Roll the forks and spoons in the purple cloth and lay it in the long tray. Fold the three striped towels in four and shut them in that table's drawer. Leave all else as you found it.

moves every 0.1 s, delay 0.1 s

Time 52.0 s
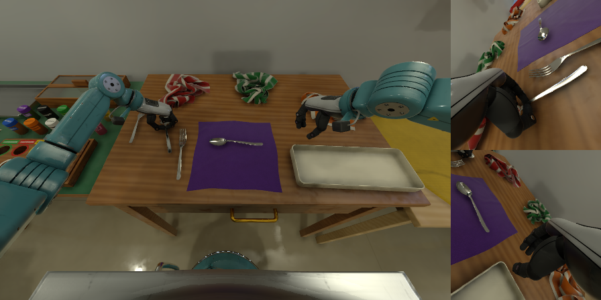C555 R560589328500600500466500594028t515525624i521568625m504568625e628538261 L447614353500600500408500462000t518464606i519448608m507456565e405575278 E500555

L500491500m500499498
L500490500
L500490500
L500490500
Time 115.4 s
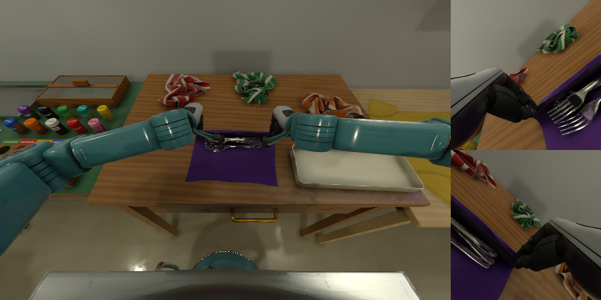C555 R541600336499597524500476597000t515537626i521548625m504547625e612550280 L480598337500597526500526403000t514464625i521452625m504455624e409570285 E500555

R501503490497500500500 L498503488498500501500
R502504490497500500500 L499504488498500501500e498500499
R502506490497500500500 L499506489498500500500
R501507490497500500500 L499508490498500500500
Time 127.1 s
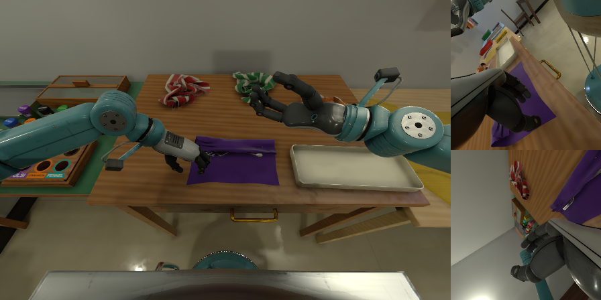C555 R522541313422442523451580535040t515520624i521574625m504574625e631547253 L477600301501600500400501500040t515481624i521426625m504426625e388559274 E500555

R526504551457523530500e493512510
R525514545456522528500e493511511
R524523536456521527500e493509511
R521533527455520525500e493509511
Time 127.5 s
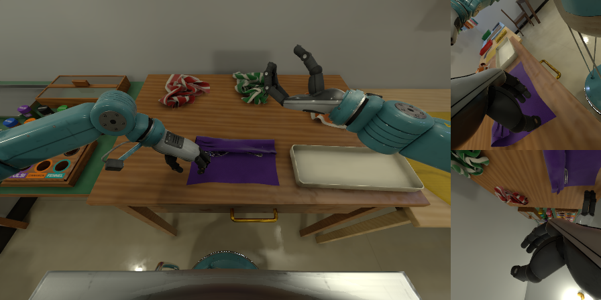C555 R534543336465451580425565507040t515520624i521574625m504574625e628552256 L477600301501600500400501500040t515481624i521426625m504426625e388559274 E500555

R517539517455519523500e492509510
R512541506456517521500e492509509
R507542495456515519500e492508509
R502541486457513516500e492508509
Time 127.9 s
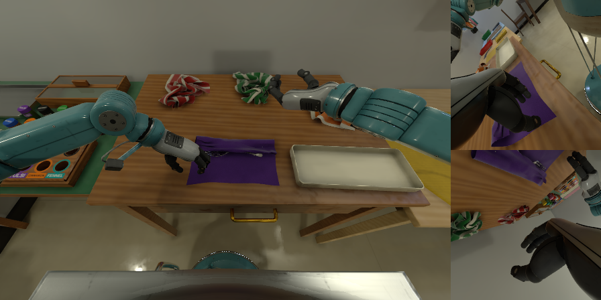C555 R543561345499506600407536497040t515520624i521574625m504574625e625555260 L477600301501600500400501500040t515481624i521426625m504426625e388559274 E500555

R498537478458511514500e492508509
R495532472460510512500e492508508
R493526468462508510500e492507508
R493520465465506508500e493507506
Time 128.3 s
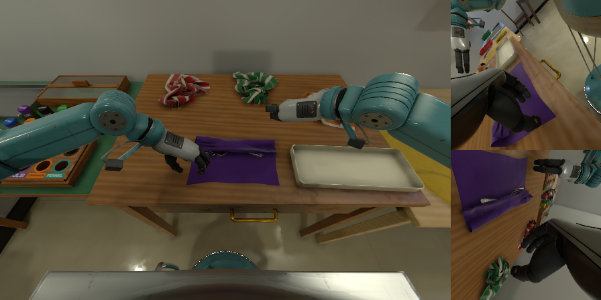C555 R543579335508563577401513499040t515520624i521574625m504574625e622559264 L477600301501600500400501500040t515481624i521426625m504426625e388559274 E500555

R493515464468504506500e494507505
R493509465471502505500e494506505
R493505467473501504500e494505505
R495502470477500503500e495504504
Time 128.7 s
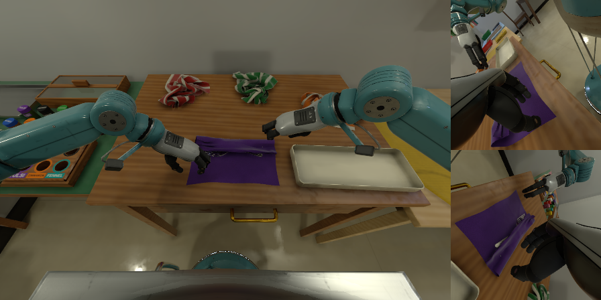C555 R540587319504592539400504502040t515520624i521574625m504574625e620561266 L477600301501600500400501500040t515481624i521426625m504426625e388559274 E500555

R496499473480500502500e495504503
R498498477484499501500e496504503
R498498482487499501500e497503503
R499498487490499501500e498502502
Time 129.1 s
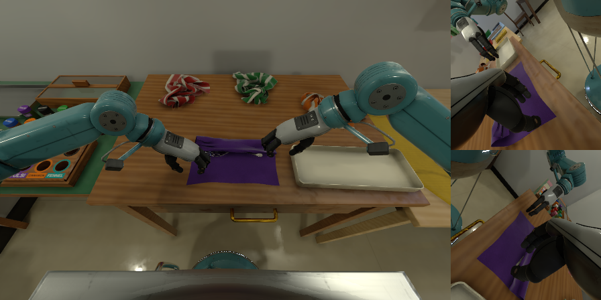C555 R538587306501599510400501501040t515520624i521574625m504574625e618563267 L477600301501600500400501500040t515481624i521426625m504426625e388559274 E500555

R500498492494499500500e498501501
R500499496497500500500
hold
hold
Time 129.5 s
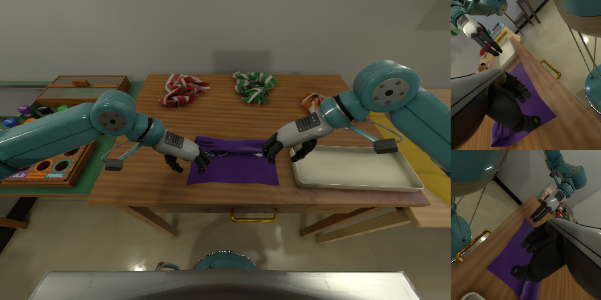C555 R538586302500600500400500500040t515520624i521574625m504574625e617564268 L477600301501600500400501500040t515481624i521426625m504426625e388559274 E500555

hold
R498504499 L501501500
R497508499 L502503499
R496513498 L504505499
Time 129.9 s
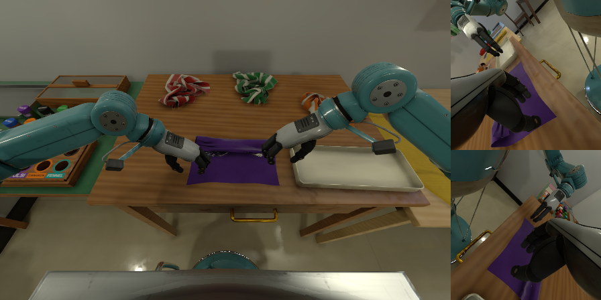C555 R538588301500600500400500500040t515520624i521574625m504574625e617564267 L477600301501600500400501500040t515481624i521426625m504426625e388559274 E500555

R495516498 L505506498
R494517497 L504507499
R495518498 L504507499
R495518498 L504507499
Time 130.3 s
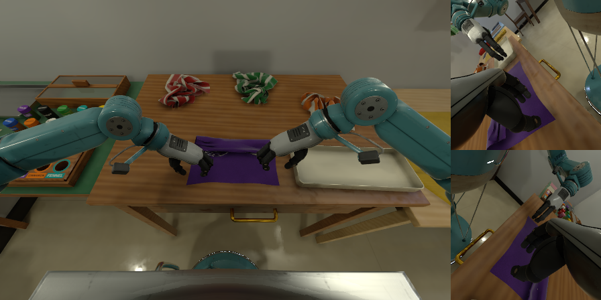C555 R536594300500600500400500500040t515520624i521574625m504574625e616567266 L479603301501600500400501500040t515481624i521426625m504426625e389561274 E500555

R495518498 L503508499
R496518498 L503508499
R496518499500500501500 L503508499
R496518499 L502508500
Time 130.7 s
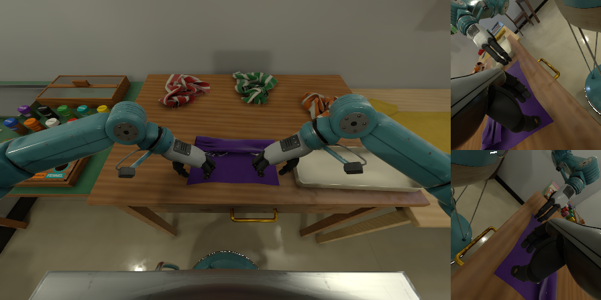C555 R534602300500600500400500500040t515520624i521574625m504574625e615571265 L480606300501600500400501500040t515481624i521426625m504426625e390563274 E500555

R496518499 L502508500
R497519499 L502509500e501501501
R498518500 L501511500
R499514499 L500510501
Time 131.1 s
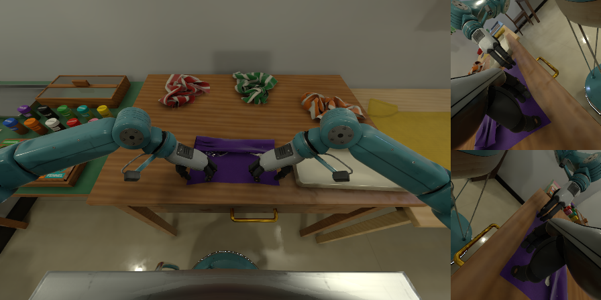C555 R532610299499600500400499500040t515520624i521574625m504574625e614574263 L481610300501600500400501500040t515481624i521426625m504426625e391564274 E500555

R500509500 L500508500
R500504500 L500505500
hold
R500504500500500500500 L500503500
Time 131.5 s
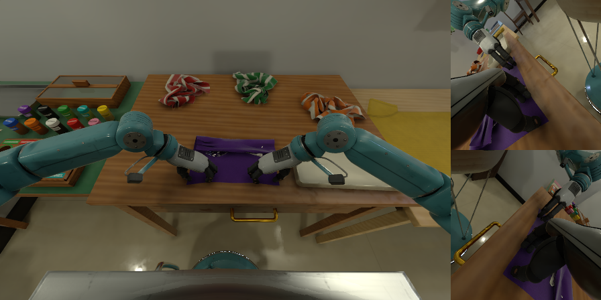C555 R532612300499600500400499500040t515519624i521574625m504574625e614575262 L481612301501600500400501500040t515481624i521426625m504426625e391565274 E500555

hold
Rm500501500
Rt500501500m500499500 Lt500499500m500501500
Rt500505500i500496500m500495500 Lt500495500i500504500m500505500
R499504500 L501503500
Ri500496500m500495500 L502503500m500505500
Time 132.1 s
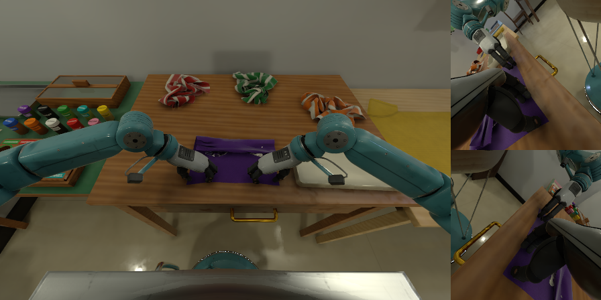C555 R532612299499600501400499500039t515519624i521574625m504573625e614575262 L481612301501600500400501500040t515481624i521427625m504427625e391565274 E500555

R498504500t500504500i500496500m500495500 L502503500t500495500i500504500m500505500
R498504500t500504500i500496500m500495500 L502503500m500505500
R498504500t500504500i500496500m500495500 L502503500t500495500i500504500m500505500
Rt500505500i500496500m500495500 L502503500t500495500i500504500m500505500
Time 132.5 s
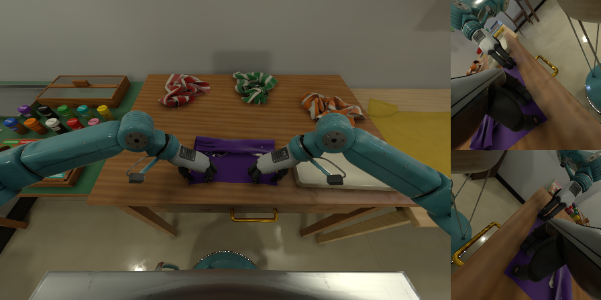C555 R531612299499600501400499500031t515521624i521569625m504566625e613575263 L482612301501600500400501500031t515478624i521432625m504433625e392565275 E500555

R498504500i500496500m500495500 L502503500t501494500m500505500
R498504500t501505500i500495500m500495500 L502503500t501494500i500504501m500505500
R498504500t501506500i500495500m500495500 L502503500t501493500i500504501m500506500
R498504500i500495500m500495500 L503503500t500493500i500505500m500506500
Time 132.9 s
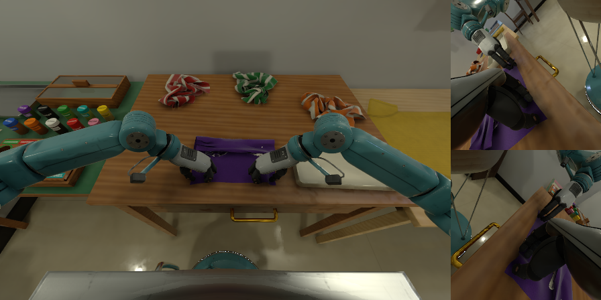C555 R530612299500600501400500500024t514523624i521565625m504560625e613576263 L483612301501600500400501500024t515476625i521436625m504439626e393565275 E500555

R498504500t501506500i500495500m500495500 Lt500493500i500507500m500506500
R498504500t500507500i500495500m500495500 L502503500t500493499i500507499m500506499
R498504500t500507500i500494500m500495500 L502503500t500491499i500507499m500506499
Rt500507500i500494500m500495500 Li500507500m500505500
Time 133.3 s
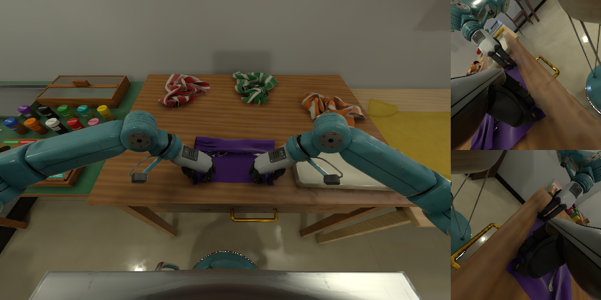C555 R529612299499600501400499500014t515528625i521559626m504554626e612576264 L484612301501600500400501500011t515471625i521443626m504447625e393566276 E500555

Rt501508500i500494500m500494500 L501503500t500494500m500504500
Rt501509499i500493499 Lt501494500i500505499m500503500
Rt501510499i500493499 Lt501493500i500505499
Rt501510499i500494499 Lt501492499
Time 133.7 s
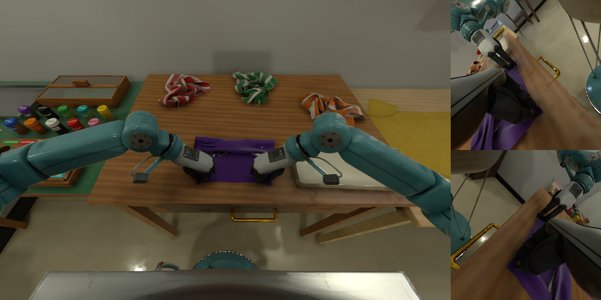C555 R529612300500600501400500500002t515532626i521552626m504547626e612576264 L484612301501600500400501500000t515465625i521450626m504452626e394566276 E500555

Rt500509499 Lt500490499
Rt501511496i500496498m500497498 Lt501488496i499505498m500504498
Rt502521492i499489495m501494496 Lt502478492i498511495m500507496
Rt504530487i498484492m501491495 Lt504468487i497517492m501510495
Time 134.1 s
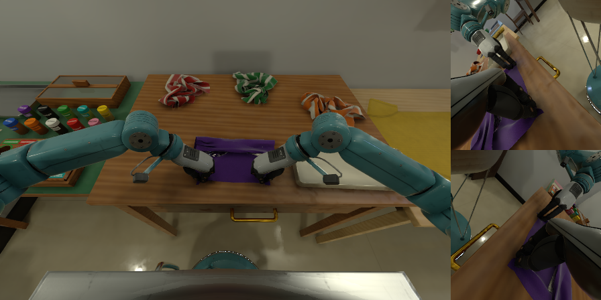C555 R529612300500600501400500500000t514536626i521548625m504547626e612576264 L484612301501600500400501500000t514464626i522452625m504452626e394566276 E500555

Rt504532487i497484492 Lt504467486i497517492m501509495
Rm501492495 Lt504467486
hold
hold
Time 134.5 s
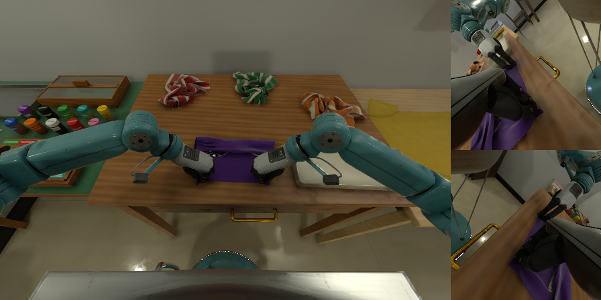C555 R529612300499600501400499500000t514538625i521548625m503546625e612576264 L484612300501600500400501500000t514464626i522453624m504454625e394566276 E500555

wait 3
R500500501 L499499501
R501495501 L499494502
R501488503 L499487503
R501482505 L499482504
R501481507498500500500 L498481506498500500500
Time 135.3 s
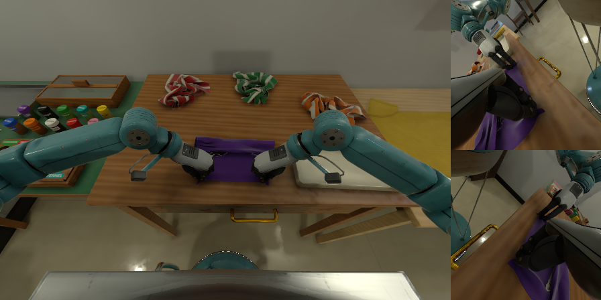C555 R529609300499600500400499500000t514538625i521548625m502546625e612575264 L484609301501600500400501500000t514463626i522453624m504454625e393564276 E500555

R502482509496500500500 L498483508496500500500
R502483511495500500500 L499484511495500500500
R502484512495500500500 L499483513495500500500
R502485514495500500500 L499485514495500500500
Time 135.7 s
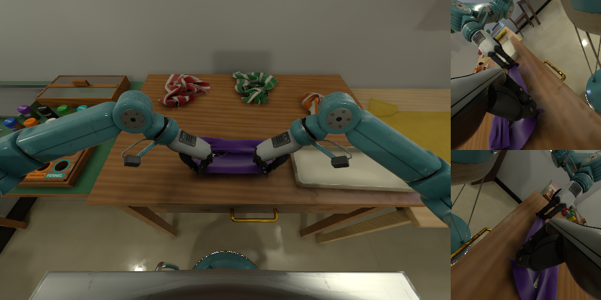C555 R530602303499600496400499500000t514538625i521548625m502546625e610572269 L483602304501600496400501500000t514463626i522453624m504454625e394561279 E500555

R502486516495500500500 L500486515495500500500
R501486516495500500500 L500487515495500500500
R501487517495500500500 L499487516495500500500
R501489517494500500500 L499489517494500500500
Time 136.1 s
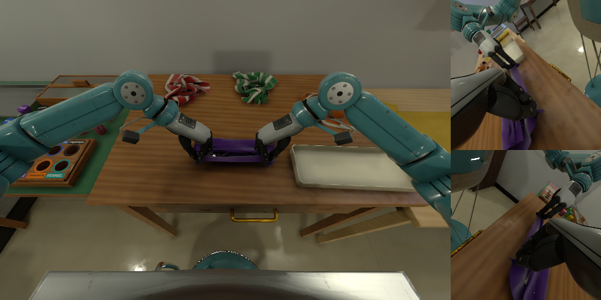C555 R530595309499599488400499500000t514538625i521548625m502546625e607570275 L483595310501599488400501500000t514463626i522453625m504454625e398559283 E500555

R501490518494500500500 L500490518494500500500
R501491519494500500500 L500492518494500500500
R501493520494500499500 L500492519494500500500
R502495520494500499500 L499494520493500500500
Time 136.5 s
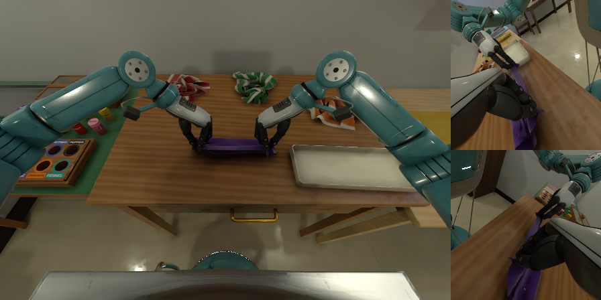C555 R531591317498598480400498500000t514538625i521548625m502546625e602567281 L483591317501598479400501500000t514463626i522453625m504454625e403557287 E500555

R502496520493500500500 L499496520493500500500
R502497516495500500500 L500497516495500501500
R501498510497500500500 L500498510497500501500
R501499504 L499500505
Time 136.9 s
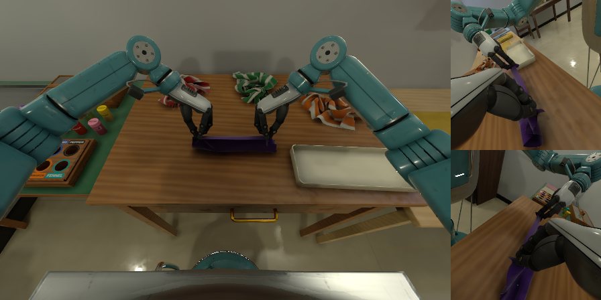C555 R531589324499596471400499500000t514538625i521548625m502546625e595564286 L483588324501595470400501500000t514463626i522453625m504454625e410555291 E500555

L499500502500500500500
R501501501500500499500
hold
hold
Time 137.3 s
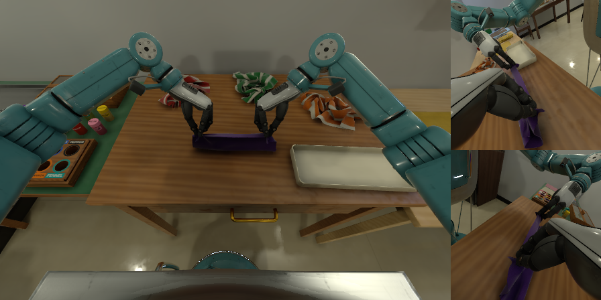C555 R531588325499595469400499500000t514538625i521548625m502546625e594563287 L483588326501595469400501500000t514463626i522453625m504454625e411555292 E500555

hold
hold
hold
hold
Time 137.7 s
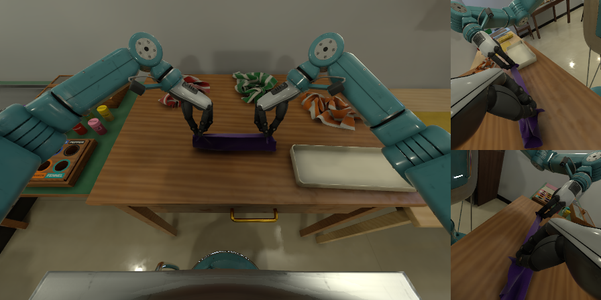C555 R531588326499595469400499500000t514538625i521548625m502546625e594563288 L483588326501595469400501500000t514463626i522453625m504454625e411555292 E500555

hold
hold
hold
hold
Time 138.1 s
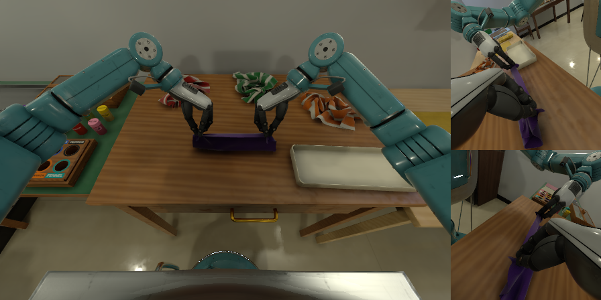C555 R531588326499595469400499500000t514538625i521548625m502546625e594563288 L483588326501595469400501500000t514463626i522453625m504454625e411555292 E500555

hold
R501501503 L499502503
R501502507 L499503508
R501504511 L499504512e508496505
R502506514499500500500 L499506515499500500500e510495505
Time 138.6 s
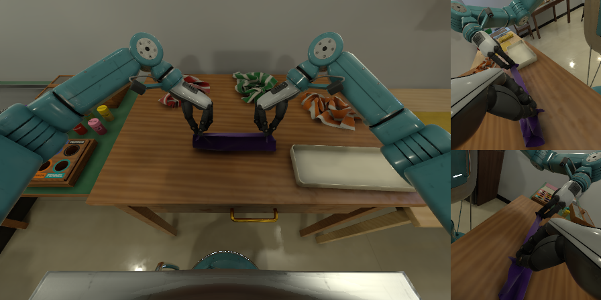C555 R531589327499595469400499500000t514538625i521548625m502546625e593563288 L483589327501595469400501500000t514463626i522453625m504454625e412555293 E500555

R502507515 L500507516
R502508515 L499508515
R502508515500500499500 L499508514500500501500
R502509514 L499509514
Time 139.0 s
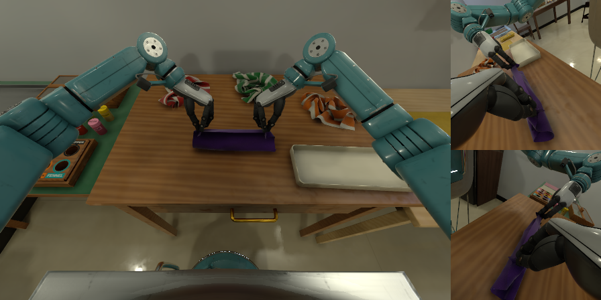C555 R532591333499595468400499500000t514539625i521548625m502546625e589561291 L483591333502595468400502500000t514463626i522453625m504454625e417554295 E500555

R502510513 L499510513
R502511512 L498511512
R502512512 L498511512
R502514512 L498512511
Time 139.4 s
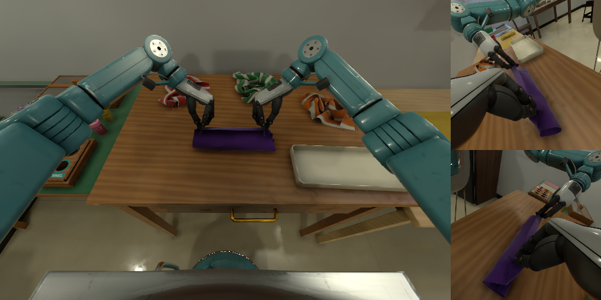C555 R532595338499594467400499500000t514539625i521548625m502547625e584560293 L483595339501594467400501500000t514463626i522453625m504454625e423553297 E500555

R503515511 L498513510
R503515510 L498515509
R502515508 L498515508
R502516507 L498515507
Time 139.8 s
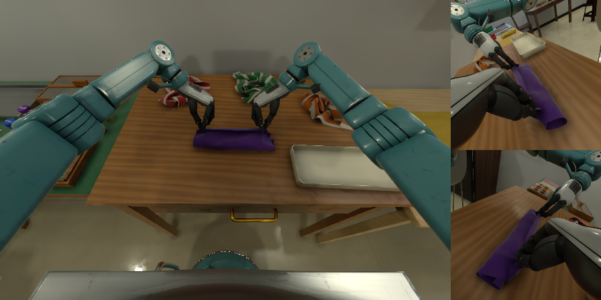C555 R532601343499594467400499500000t514539625i521549625m502547625e578559295 L483600343502594467400502500000t514462626i522453625m504454625e429554298 E500555

R502517507 L498516507
R502516506 L498516506
R502513504 L498513504
R502509502 L498509502
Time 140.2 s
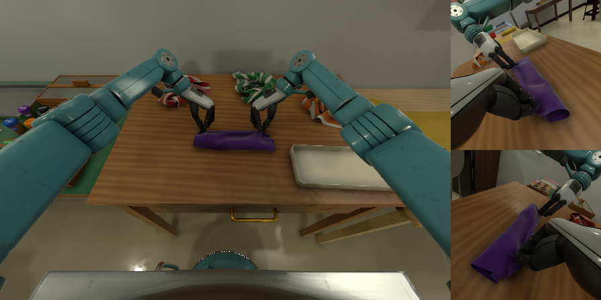C555 R533607346499594467400499500000t514539625i521549625m502547625e572558297 L483606346502595467400501500000t513460625i523452625m504457624e436554299 E500555

R502505501 L498505501
R502503501
hold
hold
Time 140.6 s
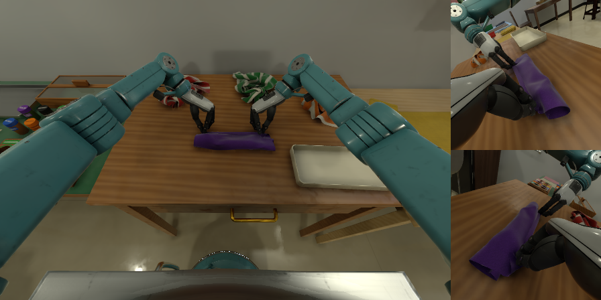C555 R533609346499595467400499500000t514539625i521549625m502547625e571558297 L483608346501595467400501500000t513460625i523452625m504457624e438554299 E500555

hold
R502502500502500500500 L498503500502500500500
R503503499504500500500 L498505499504500500500
R503504498505500499500 L497506499505500501500
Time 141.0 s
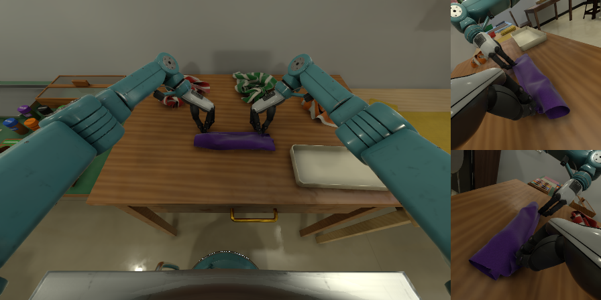C555 R533610346499595468400499500000t514539625i521549625m502547625e571558297 L483609346502595468400502500000t513460625i523452625m504457624e437555299 E500555

R502504498505500499500 L497505499504500501500
Rt504528487
L498502500501500500500
R503501500
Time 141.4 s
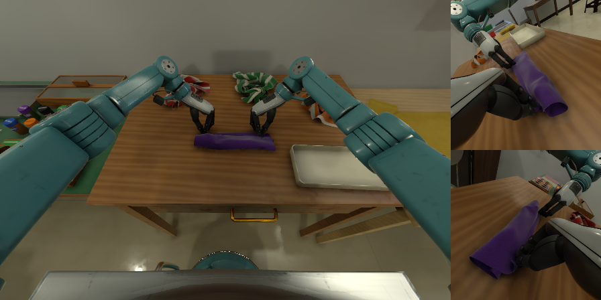C555 R533611346499597474400499499000t514539625i522549625m502547625e576562294 L482610346501596473400501500000t514460625i523452625m504457624e432557298 E500555

hold
hold
Rt503521491i498488494m502496497 Lt504478490i497512494m500500498
Rt502504497i499503500m502508500 Lt502495497i499496500m500492502
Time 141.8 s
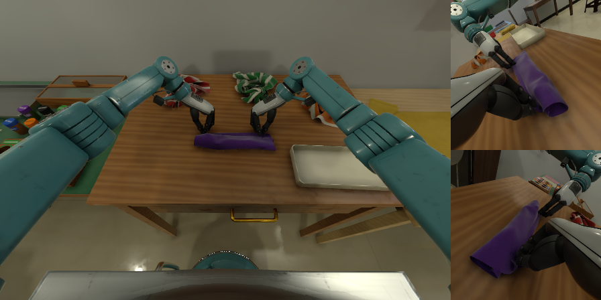C555 R533611346499597474400499500000t514539625i521549625m502547625e577562294 L483610346502596474400502500000t514460625i523452625m504456624e432557297 E500555

Rt501490499i500510499m501516500 Lt502511500i499485501m499482503
Rt501485500i500516500m501514500 Lt502516501i499483501m499481502
Rt501484501i500517499m501515500 Lt501517501i498484499m500486500
Rt500493501i500509500m501508500 Lt500508500i499493499m501492499
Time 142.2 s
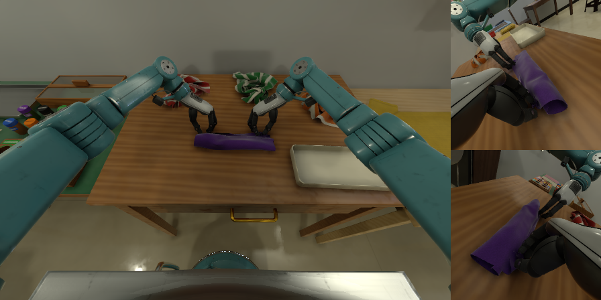C555 R534611346499597474400499500018t515530624i521563625m504562625e577562294 L482610346501596474400501500018t515470625i522436626m503438626e432557297 E500555

Rm500503500 Lt500502500
Lt500499500i500501500m500498500
Ri500499500
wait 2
R501499506504500500500 L498499506504500500500
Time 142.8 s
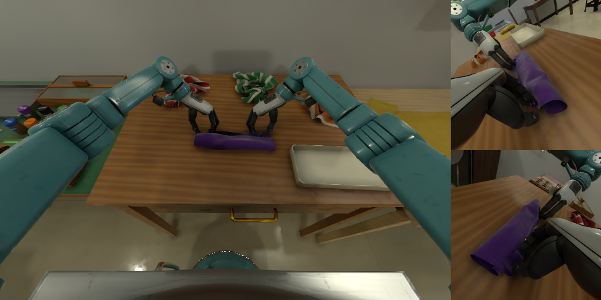C555 R533611346499597474400499500027t515526625i521568625m504567625e577562294 L482611346501596474400501500027t515474625i521432625m504433625e432557297 E500555

R503496512507501500500 L497497511507499500500
R504491511510504500500 L495491510510498501500
R503485505512507499500e531504489 L493486504512497501500
R503479500512510498500 L490480500512495501500e459495491
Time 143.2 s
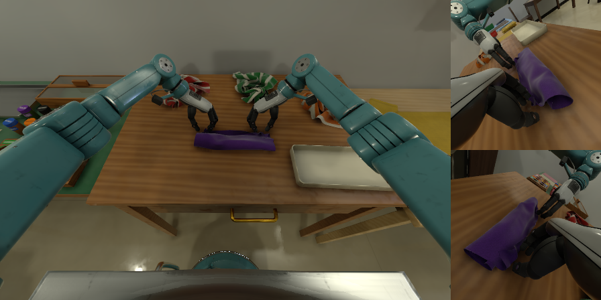C555 R534609349499598483400499502027t515526625i521567625m504567625e579562293 L481609350501598482400501499027t515474625i521432625m504433625e428557297 E500555

R502477497511511499500 L489477498511494501500
R502480497508513500500 L489478497508494501500
R502484498505514500500 L489482497505494500500
R502487497502515500500 L487485496502493500500
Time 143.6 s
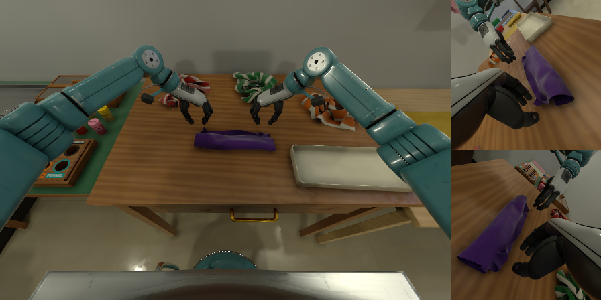C555 R535600350500600499402500518027t515526625i521567625m504567625e593563288 L477600350500600498400500491027t515474625i521432625m504433625e413555293 E500555

R502488495500516500500 L485487494500493500500
R503489492500516500500 L485487490500493500500
R503490490500516500500 L484488487500493500500
R502491488500516500500 L482489485500493500500
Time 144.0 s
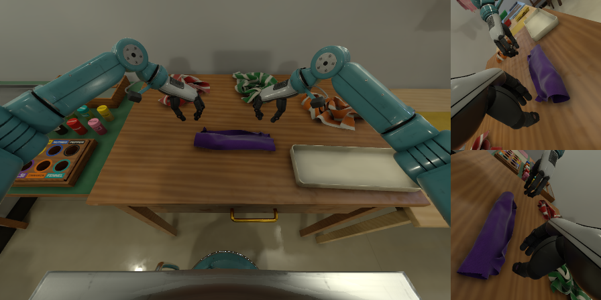C555 R536595348500600501408500540027t515526625i521567625m504567625e600563284 L471594347500600500402500481027t515474625i521432625m504432625e404553289 E500555

R502493486500516500500 L481490483499493500500
R502495485499516500500 L481492481499494500500
R502496484499516500500 L481494481500494500500
R502497487500512500500 L484496484500495500500
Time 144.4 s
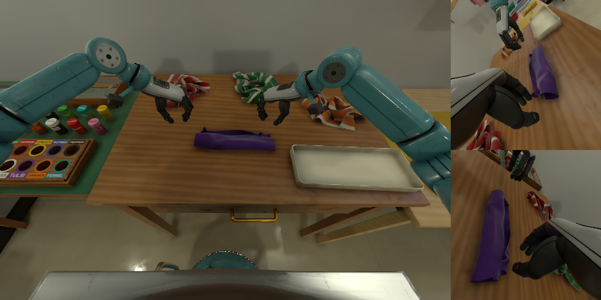C555 R537592342501600500420500560027t515526625i521567625m504567625e605564280 L463590340500600500404500471027t515474625i521432625m504433625e393551282 E500555

R502499491500508500500 L489498489499497500500
L495500494499498500500
R500501499
R500500500500500500500
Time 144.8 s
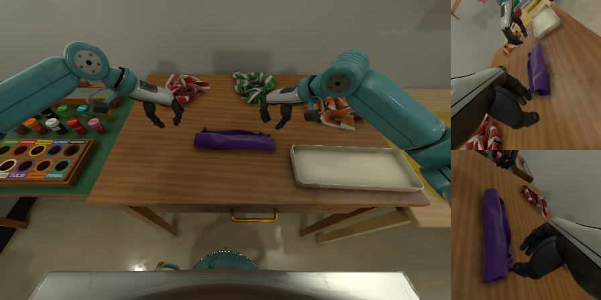C555 R538591338500600500429500570027t515526625i521567625m504567625e608564277 L458589335500600500406500466027t515474625i521432625m504433625e388550277 E500555

hold
R499500500500501500500t500497499i500503500m500503500 L500500500
R495500499500504500500t500492500i500508501m500509500 L497499499
R489501498500507500500t500487500i500513500m500514500 L494499498
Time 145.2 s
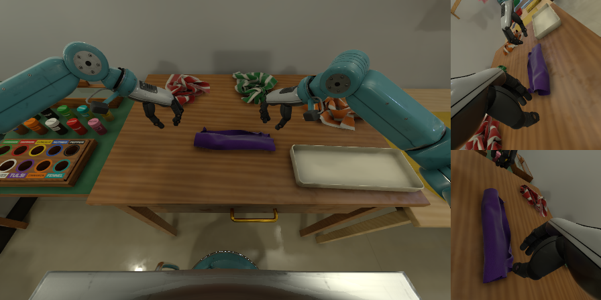C555 R538591338500600500430500571030t515524624i521569625m504569625e608564277 L458589335500600500406500465027t515474625i521432625m504433625e387550277 E500555

R482502497500512500500t500484500i500515500m500516500 L491499497
R477503497500515500500i500511500 L490498497
R475504497501517500500m500505500e482505511 L489498497
R476504497501518500500 L490498497
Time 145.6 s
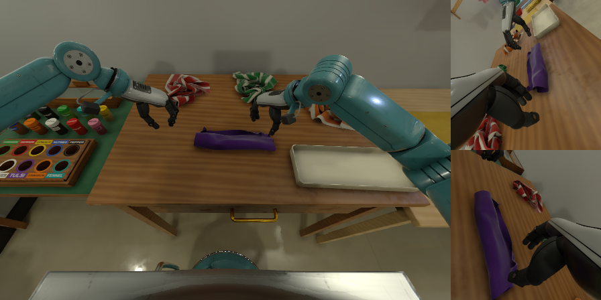C555 R530592337500600500444500583062t515508624i521585625m504586625e603566280 L454588334500600500406500465027t515474625i521432625m504433625e385550275 E500555

R477505497501518501500 L492499497
R477507497500517501500 L494499498
R477508498500517500500 L496499499
R477508498501517500500 L497499499
